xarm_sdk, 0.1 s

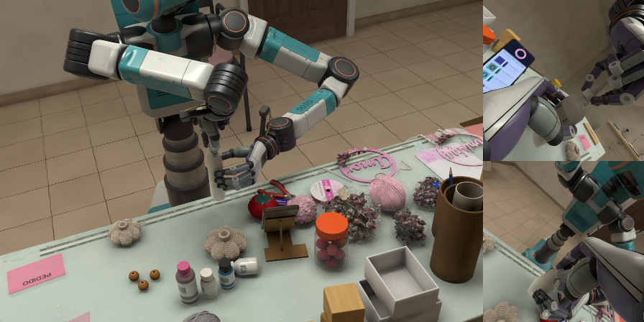R 499 -3 229, -1 -2 -100, -100 -2 1, 17, tips 15 29 122, 24 59 122, 7 62 123, -8 29 64, -17 31 57. L 502 2 162, -9 -100 0, -100 9 0, 46, tips 14 -15 122, 21 -76 123, 4 -77 123, -13 -77 119, -27 -73 107. Camera 1445 -207 876, -78 22 -59, 33 94 -8
right.set_servo_cartesian([498.9, -2.9, 229.4, 179.5, -0.9, -89.0])
right.set_gripper_position(152)
right.move_thumb(15.1, 28.7, 121.9)
right.move_index(24.2, 58.8, 122.1)
right.move_middle(6.6, 62.0, 122.8)
right.move_ring(-7.8, 28.7, 64.2)
right.move_little(-17.0, 31.1, 56.5)
left.set_servo_cartesian([502.4, 1.7, 162.1, 19.3, -89.8, 65.8])
left.set_gripper_position(422)
left.move_thumb(14.1, -15.4, 122.2)
left.move_index(21.5, -76.3, 122.9)
left.move_middle(3.7, -76.8, 122.9)
left.move_ring(-12.8, -77.1, 119.3)
left.move_little(-27.3, -73.2, 107.4)

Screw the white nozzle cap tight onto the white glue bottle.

right.set_servo_cartesian([498.0, -3.2, 228.8, 179.4, -0.9, -111.5])
right.set_gripper_position(16)
right.move_thumb(16.3, 46.8, 115.9)
right.move_index(23.1, 53.4, 121.0)
right.move_middle(5.7, 49.2, 117.1)
right.move_ring(-8.2, 29.1, 63.3)
right.move_little(-16.5, 31.2, 57.4)
left.set_servo_cartesian([502.3, 1.6, 162.9, 4.2, -89.8, 80.9])
left.set_gripper_position(286)
left.move_thumb(15.2, -46.5, 112.1)
left.move_index(21.2, -55.7, 118.9)
left.move_middle(3.8, -64.0, 119.7)
left.move_ring(-12.5, -72.5, 118.7)
left.move_little(-27.1, -70.7, 107.5)
